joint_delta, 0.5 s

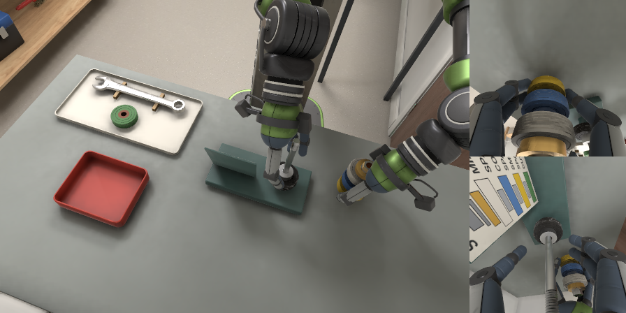R joints -14 11 83 -16 -53 -131, 615 -83 94, 12 27 -96, -91 42 0, 66, tips 0 -42 145, 12 41 147, -12 41 147. L joints -8 28 48 41 -57 130, 620 57 40, -19 -18 -97, 69 -73 0, 49, tips 0 33 145, 12 -33 146, -12 -34 147. Torso joints 803. Base. Camera 922 -187 596, -53 1 -85, -7 100 5

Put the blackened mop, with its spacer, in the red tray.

R500500495498505503500t500500500i500500500m500500500 L498499499500504499485t500478494i500516497m500517496 B500500500
